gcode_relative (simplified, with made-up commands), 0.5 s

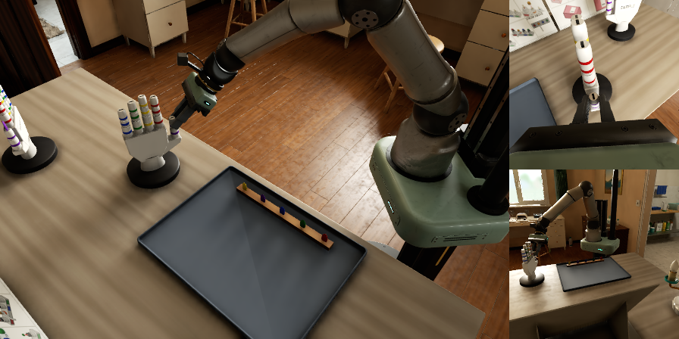R 665 -100 142, 68 18 -71, 26 -97 0, 18. Base. Camera 531 684 743, -6 -70 -71, -100 8 1

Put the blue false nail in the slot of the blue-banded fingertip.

G91 G1 X0.3 Y0.0 Z4.7 A0.0 B0.0 C0.0 S29.7
